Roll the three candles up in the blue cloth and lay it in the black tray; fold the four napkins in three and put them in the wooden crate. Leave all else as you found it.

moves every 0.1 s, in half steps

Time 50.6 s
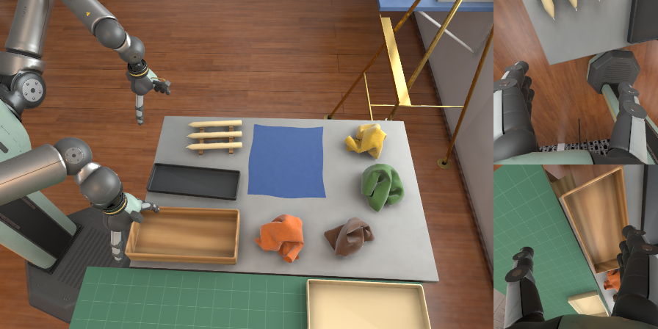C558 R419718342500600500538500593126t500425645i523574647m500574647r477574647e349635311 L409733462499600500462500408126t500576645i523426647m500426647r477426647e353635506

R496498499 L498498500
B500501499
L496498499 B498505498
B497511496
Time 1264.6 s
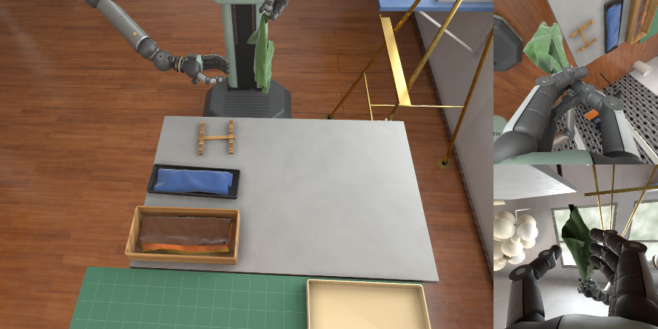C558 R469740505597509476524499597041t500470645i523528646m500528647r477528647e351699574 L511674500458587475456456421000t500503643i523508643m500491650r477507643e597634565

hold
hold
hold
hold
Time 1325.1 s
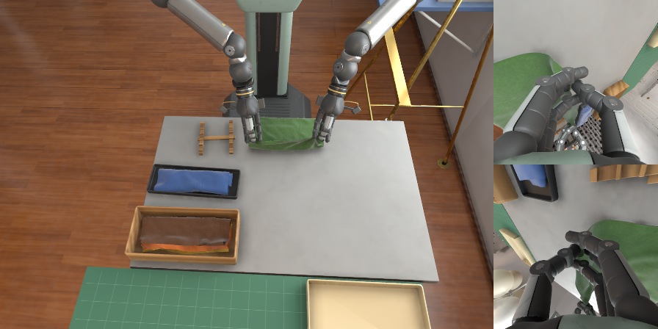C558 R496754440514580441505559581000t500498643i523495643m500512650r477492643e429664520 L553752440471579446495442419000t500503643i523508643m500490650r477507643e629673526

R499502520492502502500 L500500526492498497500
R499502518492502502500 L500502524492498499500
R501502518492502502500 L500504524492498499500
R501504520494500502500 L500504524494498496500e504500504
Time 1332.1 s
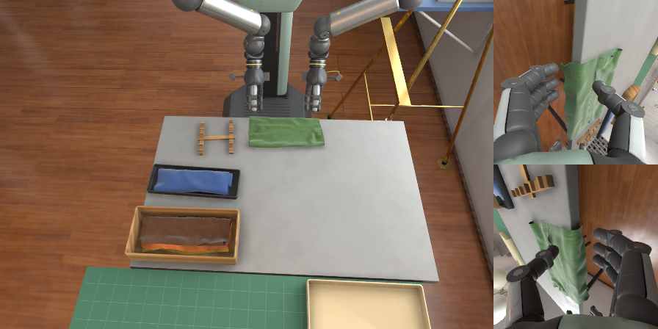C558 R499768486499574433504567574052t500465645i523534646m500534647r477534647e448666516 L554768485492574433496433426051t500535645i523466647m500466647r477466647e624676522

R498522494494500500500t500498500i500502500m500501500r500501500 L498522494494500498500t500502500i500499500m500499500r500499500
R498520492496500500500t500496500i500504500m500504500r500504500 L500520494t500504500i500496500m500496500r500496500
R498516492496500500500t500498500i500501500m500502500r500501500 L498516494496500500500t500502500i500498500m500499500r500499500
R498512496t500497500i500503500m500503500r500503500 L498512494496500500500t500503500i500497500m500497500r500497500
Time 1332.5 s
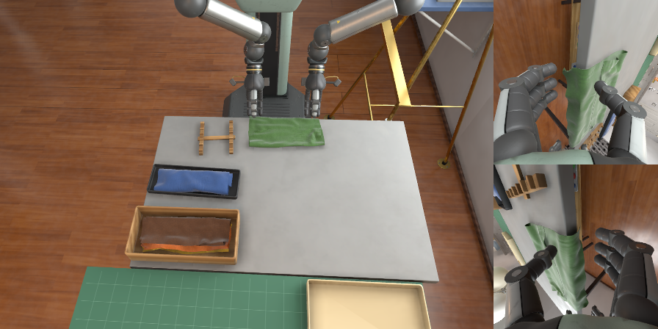C558 R498773484499571430504570571057t500462645i523537646m500537647r477537647e450671514 L554773483492572431496431428056t500538645i523464647m500464646r477464647e625681522

R498510498498500500500i500502500 L498508498
L498504500
Li500499500
hold
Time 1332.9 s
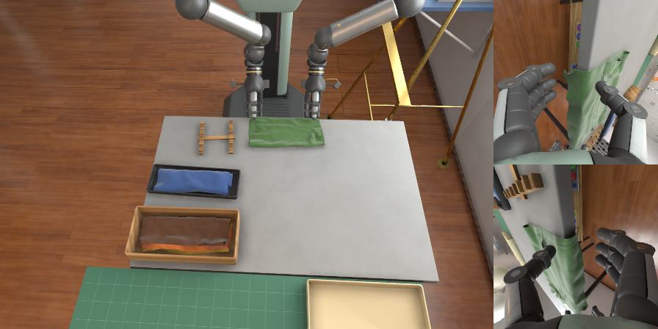C558 R498774484498571429504571571061t500460645i523538646m500538646r477538647e450672514 L554774482492571430496430429060t500540645i523462647m500462646r477462647e625682522

hold
hold
hold
L498496502
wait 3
R500500500t500499500i500501500m500501500r500501500 L496498500t500501500i500499500m500499500r500499500
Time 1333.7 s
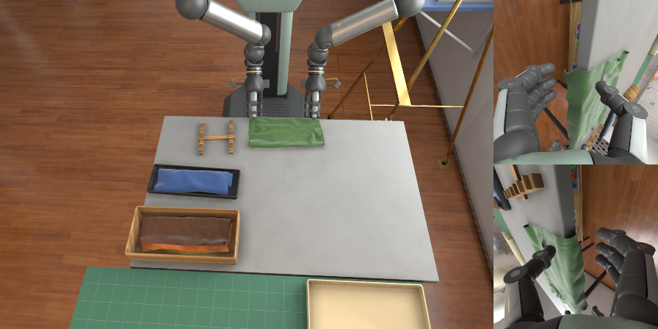C558 R498774484498571429504571571061t500460645i523538646m500538646r477538647e450672514 L554774482492571430496430429060t500540645i523462647m500462646r477462647e625682522

R500500498t500498500i500502500m500502500r500502500 L496500498t500502500i500498500m500498500r500498500
R500502496500500498500t500497500i500503500m500503500r500503500 L498502496498500500500
R502502494t500498500i500501500m500502500r500501500 L498502494
R501502492t500496500i500504500m500504500r500504500 L498500494t500503500i500497500m500497500r500497500
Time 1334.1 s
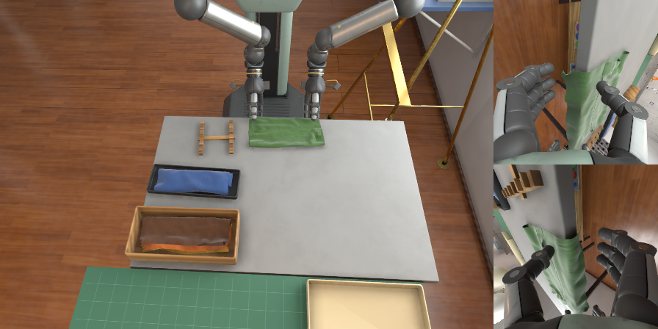C558 R499775482499571429504571571065t500458645i523540646m500541646r477540647e449672514 L553775481492571430496429429063t500541645i523460647m500461646r477461647e625683522

R501500490t500498500i500501500m500501500r500502500 L498500492500502500500t500502500i500498500m500498500r500498500
R501500488500502498500t500496500i500504500m500504500r500504500 L498502492t500503500i500497500m500497500r500497500
R501500486t500498500i500501500m500501500r500501500 L497500490
R499500486t500497500i500503500m500503500r500503500e496500500 L497500490
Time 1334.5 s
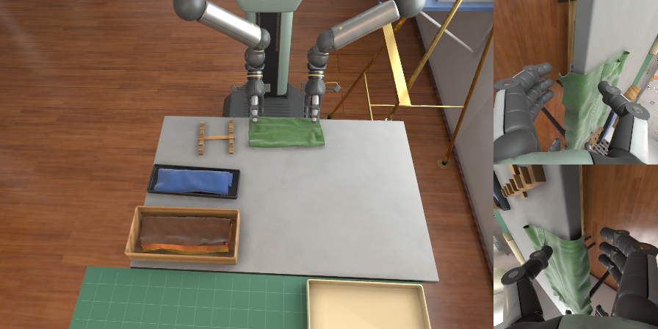C558 R499775479499571429506571571071t500455645i523543646m500543647r477543647e448673514 L553775478491571430495429429068t500544645i523458647m500458646r477458647e626683522

R497500484r500502500e494498500 L497498490
R497498484e490500501 L499498492
R497498484e486496503 L497498490t500501500i500499500m500499500r500499500
R497498484t500499500i500501500m500501500r500501500 L497498490
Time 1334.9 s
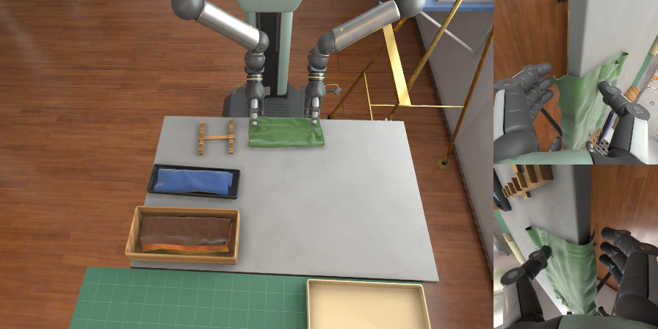C558 R499775475499571429506571570074t500454645i523545646m500545647r477545647e447672514 L553776476491571430495429429069t500544645i523457647m500457646r477457647e626683523

R497498484 L497496490
R497498486 L498496492
R499496490t500501500i500498500m500498500r500498500 L498498492t500499500i500501500m500501500r500501500
R498494496t500504500 L498496496
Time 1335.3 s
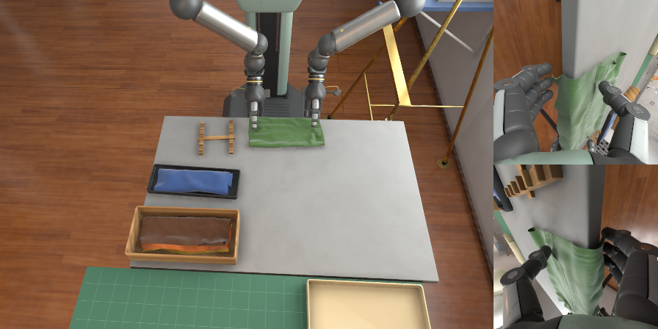C558 R498775472499571429506571570073t500454645i523544646m500545647r477545647e446672515 L553775474491571430495429429069t500544645i523457647m500457646r477457647e626683522

R498492502t500501500r500499500 Lt500498500i500502500m500502500r500502500
R498492506 L500494502t500498500i500501500r500501500
R500492506t500505500i500497500m500497500r500497500 L500494502t500493500i500503500m500504500r500504500
R501494508t500501500i500498500m500499500r500499500 L498494504t500498500m500503500r500503500
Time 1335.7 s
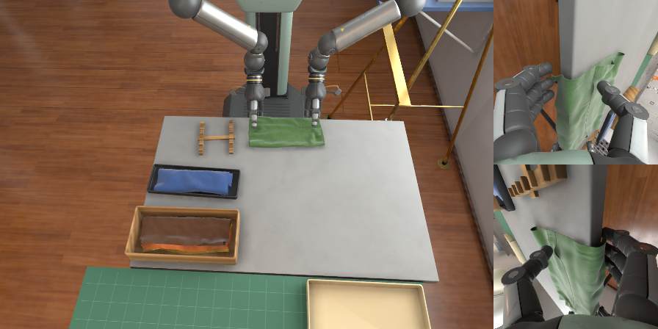C558 R498774472499571429506571570068t500456645i523542646m500542647r477543647e445671515 L553775474491571430495429429063t500541645i523459647m500460646r477460647e626683523

R499496510t500504500i500496500m500496500r500495500 Lt500496500i500503500
R499498510t500504500i500498500m500497500r500498500 L498496504t500499500i500501500
R501498510t500501500m500499500r500499500 L498496504t500498500i500501500m500501500r500501500
R501498512t500502500i500498500m500497500r500497500 L498494504t500493499i500504500m500504500r500504500
